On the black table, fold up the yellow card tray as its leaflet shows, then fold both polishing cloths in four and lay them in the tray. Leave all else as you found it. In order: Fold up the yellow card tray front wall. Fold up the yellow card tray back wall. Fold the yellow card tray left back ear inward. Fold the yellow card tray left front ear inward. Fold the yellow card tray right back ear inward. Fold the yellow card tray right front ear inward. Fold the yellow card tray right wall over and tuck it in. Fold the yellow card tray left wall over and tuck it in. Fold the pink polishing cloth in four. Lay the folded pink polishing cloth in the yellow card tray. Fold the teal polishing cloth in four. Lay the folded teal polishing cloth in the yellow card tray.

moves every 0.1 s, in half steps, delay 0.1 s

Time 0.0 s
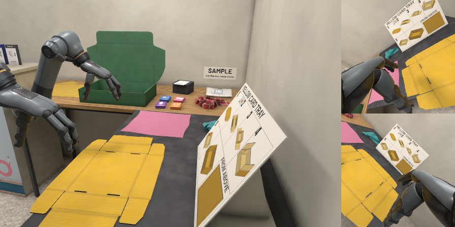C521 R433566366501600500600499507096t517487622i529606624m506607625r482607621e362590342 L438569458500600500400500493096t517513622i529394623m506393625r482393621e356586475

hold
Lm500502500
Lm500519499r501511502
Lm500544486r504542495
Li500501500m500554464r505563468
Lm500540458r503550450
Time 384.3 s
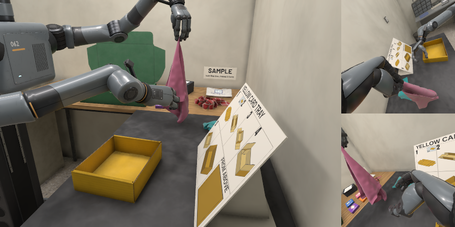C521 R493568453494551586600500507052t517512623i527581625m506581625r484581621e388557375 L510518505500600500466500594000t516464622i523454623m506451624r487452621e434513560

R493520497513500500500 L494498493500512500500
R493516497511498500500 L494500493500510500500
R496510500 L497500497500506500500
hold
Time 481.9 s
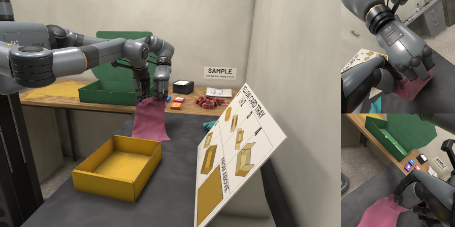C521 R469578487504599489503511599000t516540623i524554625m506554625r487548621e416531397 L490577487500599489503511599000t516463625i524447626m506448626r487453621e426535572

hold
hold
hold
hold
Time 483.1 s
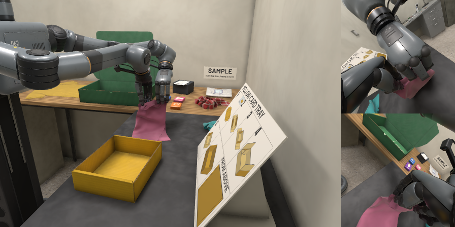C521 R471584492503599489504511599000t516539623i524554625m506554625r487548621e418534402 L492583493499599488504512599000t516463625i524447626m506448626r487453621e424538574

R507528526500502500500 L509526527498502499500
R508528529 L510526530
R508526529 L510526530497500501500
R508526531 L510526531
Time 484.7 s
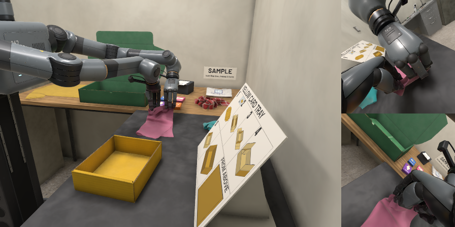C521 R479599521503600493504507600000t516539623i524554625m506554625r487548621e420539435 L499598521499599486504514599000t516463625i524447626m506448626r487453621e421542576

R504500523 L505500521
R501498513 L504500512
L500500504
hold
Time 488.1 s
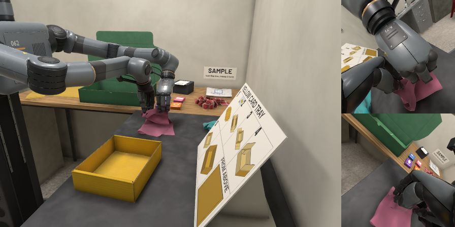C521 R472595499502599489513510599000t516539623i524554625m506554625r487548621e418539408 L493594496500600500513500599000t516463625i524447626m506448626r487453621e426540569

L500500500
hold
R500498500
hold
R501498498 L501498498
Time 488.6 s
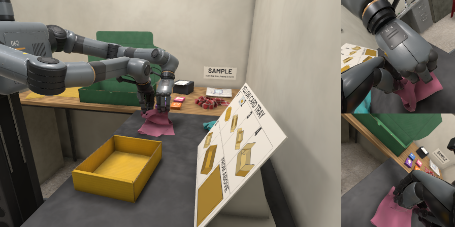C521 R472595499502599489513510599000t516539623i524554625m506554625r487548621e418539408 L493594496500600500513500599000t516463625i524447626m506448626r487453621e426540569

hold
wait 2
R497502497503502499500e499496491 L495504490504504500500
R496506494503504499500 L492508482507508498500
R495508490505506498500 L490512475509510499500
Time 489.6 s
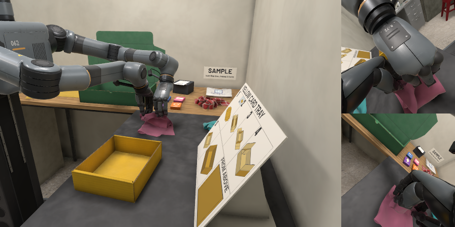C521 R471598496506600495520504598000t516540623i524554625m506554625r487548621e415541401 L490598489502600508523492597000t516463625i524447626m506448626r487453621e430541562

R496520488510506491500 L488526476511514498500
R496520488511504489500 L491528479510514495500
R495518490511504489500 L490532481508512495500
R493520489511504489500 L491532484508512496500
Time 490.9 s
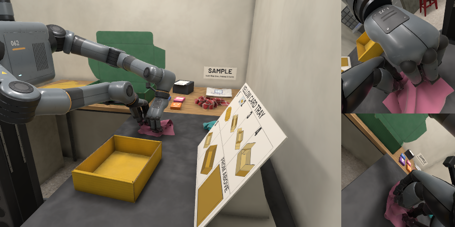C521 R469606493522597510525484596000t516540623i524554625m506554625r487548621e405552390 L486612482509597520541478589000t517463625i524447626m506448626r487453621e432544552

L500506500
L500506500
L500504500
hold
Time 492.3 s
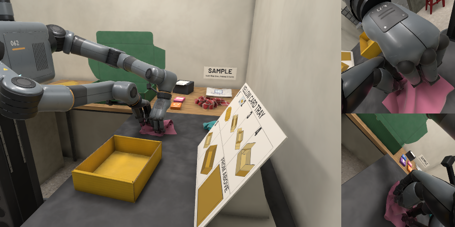C521 R471606492520597511520485597000t516540623i524554625m506554625r487548621e407549391 L489613483507598521533478592000t516463625i524447626m506448626r487453621e432545552

R509500499499494502500 L515502506501490498500
R509500499499494502500e509486505 L513500505500492500500
R507500498499496502500e509486505 L511502504500494500500
R504500500
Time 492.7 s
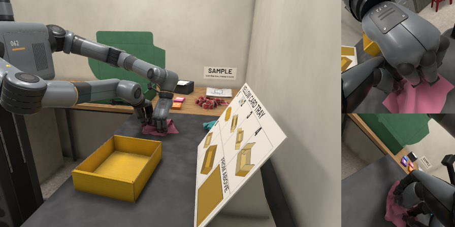C521 R473606492518598511515486598000t516540623i524554625m506554625r487548621e410546393 L492613484506597522527478594000t516463625i524447626m506448626r487453621e432544552

R502498501500498500500
R500500500
hold
hold
hold
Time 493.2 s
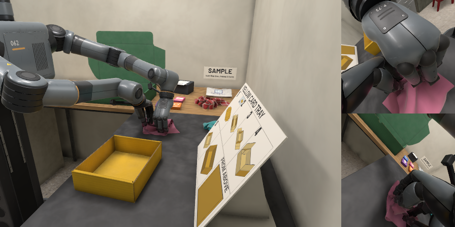C521 R473606492518598511515486598000t516540623i524554625m506554625r487548621e410546393 L492613484506597522526477594000t516463625i524447626m506448626r487453621e432544552

hold
R502502501
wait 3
R501500498503500499500 L502498501502498501500
R501498498503498497500 L501494498503498499500
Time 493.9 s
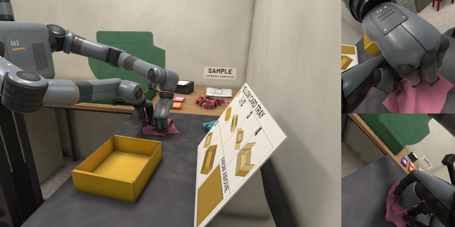C521 R473607492518598512515485598000t516540623i524554625m506554625r487548621e410546393 L492612484506597522526477594000t516463625i524447626m506448626r487453621e433543552

R501496496506498496500 L501490496504498500500
R501496496508496495500 L500488496507498498500
R500498496509496493500 L500490494509498499500
R500500494511496493500 L502494490509496499500
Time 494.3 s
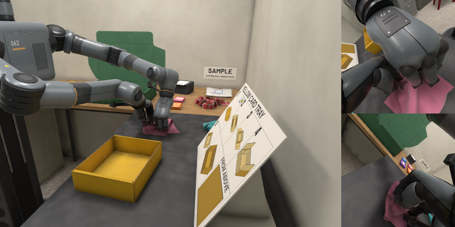C521 R474606492521596517512480597000t516540623i524554625m506554625r487548621e409547392 L492611484506596526524473593000t516463625i524447626m506448626r487453621e433542551

R503502493514496490500 L503498486509494499500
R505504491517496489500 L503500486511494498500
R505502493516494491500 L503500486511494500500
R505502491514496492500 L503500486511494500500
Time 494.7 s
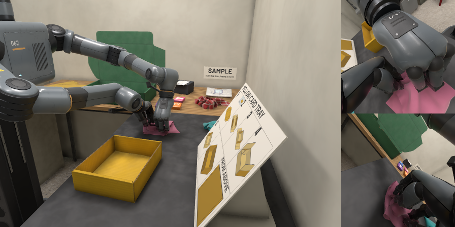C521 R475606490527592529506468595000t516540623i524554625m506554625r487548621e405550389 L493610481505594534520465592000t516463625i524447626m506448626r487453621e435541546

R505504493511498493500 L502502488509496499500
R502506494508498495500 L502504490507496498500
R503504497506498496500 L503506493504496500500
R501506496503498499500 L502506494504498500500
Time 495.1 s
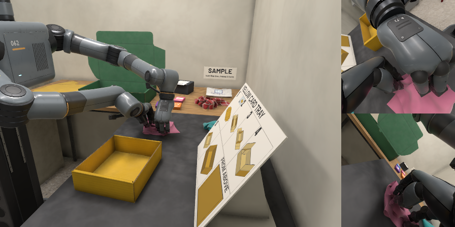C521 R476607489531588536503462592000t516540623i524554625m506554625r487548621e403554388 L493611479504592539517460590000t516463625i524447626m506448626r487453621e435541541

L501504498
hold
R500500500502500501500
hold
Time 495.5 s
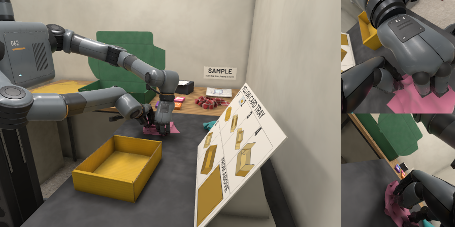C521 R476607489530588537503461592000t516540623i524554625m506554625r487548621e402554388 L493611479505591541517459590000t516463625i524447626m506448626r487453621e436541540

hold
hold
L500504500
L499506502
L499506502
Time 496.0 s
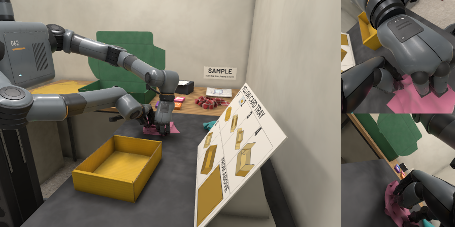C521 R476607489530588537503461592000t516540623i524554625m506554625r487548621e402554388 L494612479505591541517459590000t516463625i524447626m506448626r487453621e435541540

L499504502
L500502500
hold
hold
L500502500
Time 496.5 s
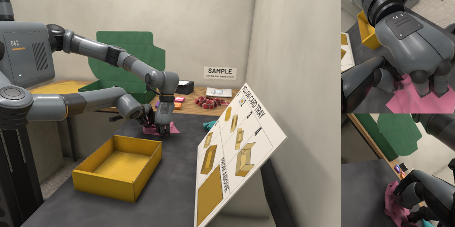C521 R476607489530588537503461592000t516540623i524554625m506554625r487548621e402554388 L493613479505591541517459590000t516463625i524447626m506448626r487453621e435541540

L500504500
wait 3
R502500501500498500500 L504504501499498502500
R506500500500496500500 L507504503499496502500
R509502499500496500500 L511504504500494500500
R511504498499496502500 L514504503500494500500
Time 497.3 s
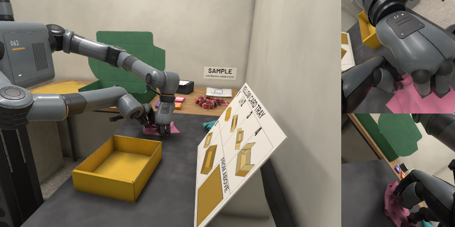C521 R476607489530588537501461592000t516540623i524554625m506554625r487548621e402555389 L494613479503591540516460590000t516463625i524447626m506448626r487453621e435541539

R512504496499494502500 L514504503500494500500
R514502497500494500500 L514504503500492500500
R511502498499494502500 L516504504501492498500
R509502499499494502500 L516504504501494498500
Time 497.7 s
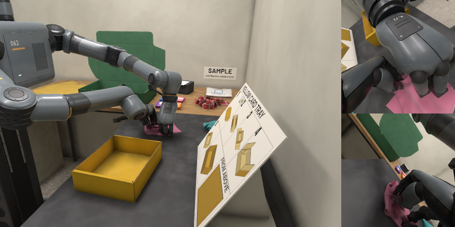C521 R479608489527588538497461592000t516540623i524554625m506554625r487548621e404556392 L497613479501592540511460591000t516463625i524447626m506448626r487453621e436541537

R509500499500494500500 L511504504502494501500
R507502498 L509504504
L507504503500498500500
hold
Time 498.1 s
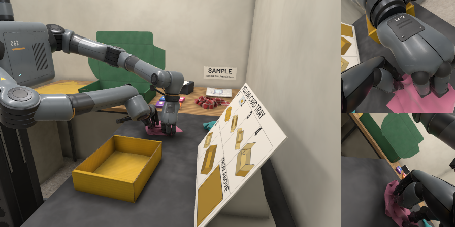C521 R480608488526588539495461592000t516540623i524554625m506554625r487548621e404556393 L499613480499591541508459591000t516463625i524447626m506448626r487453621e436541535

R502500501
hold
R502500501499498502500 L501502503
R502496501497498503500 L502496505496498499500
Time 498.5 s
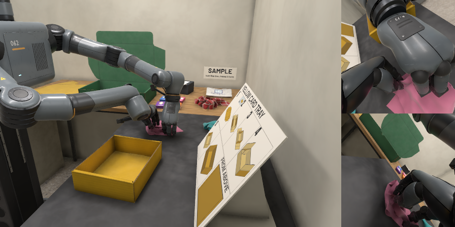C521 R481608488525588539494461592000t516540623i524554625m506554625r487548621e405556394 L499613480500591541508459591000t516463625i524447626m506448626r487453621e436541535

R501492503492496504500 L504490508492496499500
R500488504490496505500 L504482512487494500500
R500486506490494505500 L501478513487494500500
R500486506487494506500 L503476516487494500500
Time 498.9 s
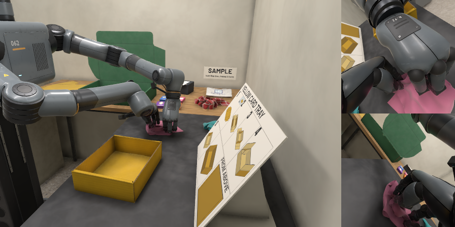C521 R481606489521592534492467594000t516540623i524554625m506554625r487548621e408553395 L500610482499594534504466594000t516463625i524447626m506448626r487453621e435541542

R502486507487494506500e523468513 L503476516485494499500
R504482508487494506500e522468515 L504476518485492499500
R503482510487494506500 L504476523487492500500
R503480514487494506500 L505472526488490498500
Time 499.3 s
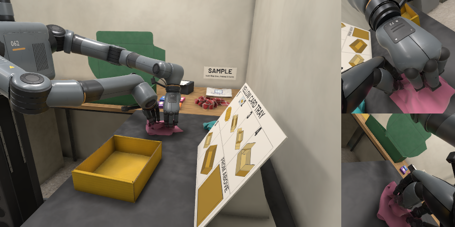C521 R481603490516595526490476596000t516540623i524554625m506554625r487548621e412547399 L500605485498597524499476597000t516463625i524447626m506448626r487453621e434541550

R504480518485494505500 L506474530488490498500
R503480520485496505500 L506476534488490498500e488490543
R504480523487494506500 L508476535487490500500
R506484524487494506500 L507478537487490500500
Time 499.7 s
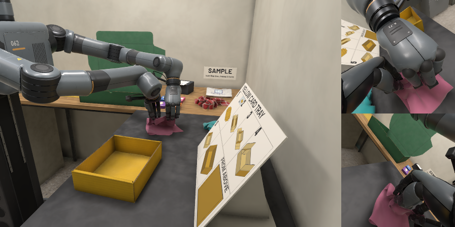C521 R482599494511598516486485598000t516540623i524554625m506554625r487548621e417541406 L502599492498599515491485598000t516463625i524447626m506448626r487453621e431539560

R505486526485494505500 L506482536486490497500
R505486527483496504500 L509486540486490497500
R506488530483496504500 L510490542485492499500
R510492531483494504500 L511494545484492498500
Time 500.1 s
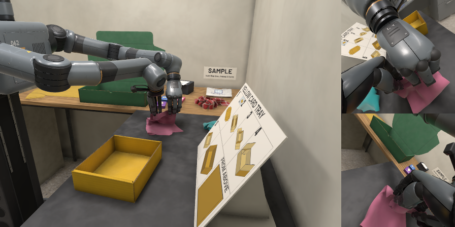C521 R483596499507600505483496598000t516540623i524554625m506554625r487548621e420537417 L504596500499600504484496599000t516463625i524447626m506448626r487453621e427540567

R511496528485494505500 L510496540486492497500
R509500516490498503500 L511502523492496499500
R509504499 L508506501
R508514479502500501500 L507514481502500501500
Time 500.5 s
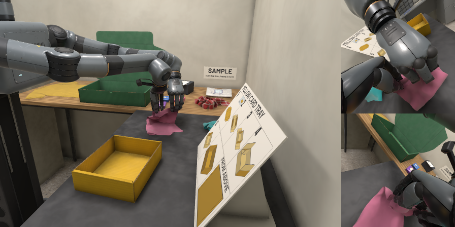C521 R485596503504600498481503598000t516540623i524554625m506554625r487548621e421534428 L506596505500600497480503598000t516463625i524447626m506448626r487453621e425541570

R507522471504500501500 L508522469504500500500
R505524470504500500500 L506528468504500500500
R504524474 L504528472
R503522480 L503524480502498501500
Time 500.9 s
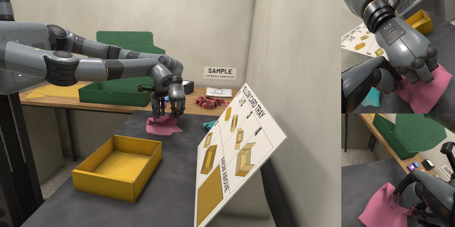C521 R486601497504600501480500598000t516540623i524554625m506554625r487548621e421537425 L507602499500600500481500598000t516463625i524447626m506448626r487453621e428543565

R501520485 L503520482
R500520487 L502518484
R500516487 L502516488
R501510492 L500510494
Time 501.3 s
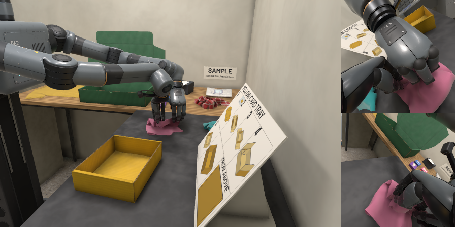C521 R487605494504600501480500598000t516540623i524554625m506554625r487548621e420539424 L508606495500600500480500598000t516463625i524447626m506448626r487453621e429545561

L501504498
hold
hold
hold
hold
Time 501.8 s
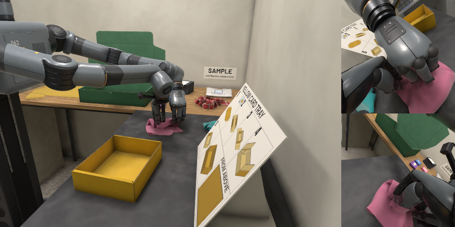C521 R487606493504600501480500598000t516540623i524554625m506554625r487548621e420539424 L508607495500600500480500598000t516463625i524447626m506448626r487453621e429545561

hold
R497498501
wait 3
R498502499t502507498i500495498m500498499r500502500 L501504498t502486495i499508497m500505497r500498500
R498504499t501498500i500504500m500506500r499507500 L501508496t501497498i500496501m500496499r499493500
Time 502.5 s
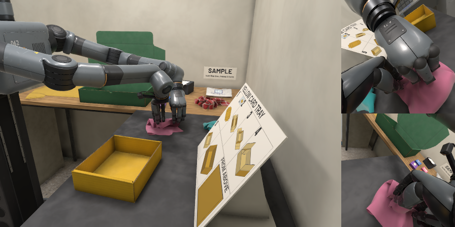C521 R487605494504600501480500598000t516540623i524554625m506554625r487548621e420539424 L508607495500600500480500598000t516463625i524447626m506448626r487453621e429545561

Rt501487501i501513501m500510500r498518501 L500506496t500510499i501487500m500485499r498482502
Rt501483501i501513500m500515500r498519500 Lt500515499i501488498m500487499r498480501
R500500500i501512500 Lt500515500i501486498m500489499r499487500
R501500498r499507499 L501500498t500508500i501492499m500493500r499493499
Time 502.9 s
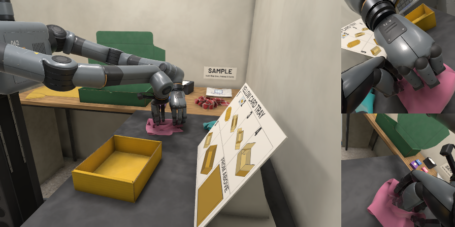C521 R486606494504600501480500598023t517527624i525566625m506567625r486566621e420540424 L508608494500600500480500598021t517473624i525436625m506435625r486434622e429546560

R504498491 L502500490t500502500r500496499
R505498481r500502500 L504500482
R506498472e505492487 L507500477r500499500
R508498469 L506498472
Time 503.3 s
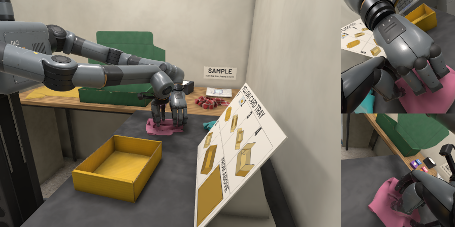C521 R487606491504600501480500598031t517523624i526570625m506570625r485571621e420539422 L509608492500600500480500598031t517477624i526430624m506429625r485429621e430546557

R508496467 L506496468
R507494464 L509494465
R510488463 L510488463e513488471
R509484465 L509482465
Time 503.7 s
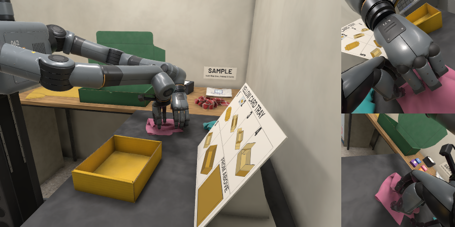C521 R489605484504600501480500598031t517522624i526570625m506570625r485571621e420538417 L510607485499600500480500598031t517477624i526430624m506429625r485429621e432545551

R506480472 L507476475
R504476484 L502474484
R503472493 L501468492
R501468496 L501466496
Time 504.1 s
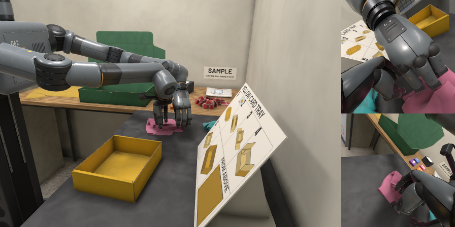C521 R490600478504600501480500598031t517522624i526570625m506570625r485571621e420536414 L511602480500600500480500598031t517477624i526430624m506429625r485429621e434542549

R501468496 L501464496
R500468496 L500462496
R499470497 L501464498
R501472498501502503500 L501468503
